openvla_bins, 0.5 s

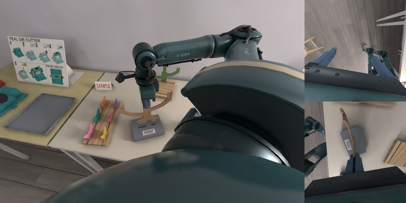R -23 13 498, 0 68 74, -20 -72 66, 4. L -563 282 -38, 0 68 73, 63 -57 53, 110. Base. Head -51 47. Camera 558, 0 -68 -73

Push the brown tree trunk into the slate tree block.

127 136 131 128 123 122 0 128 128 128 128 128 128 255 128 128 128 128 128
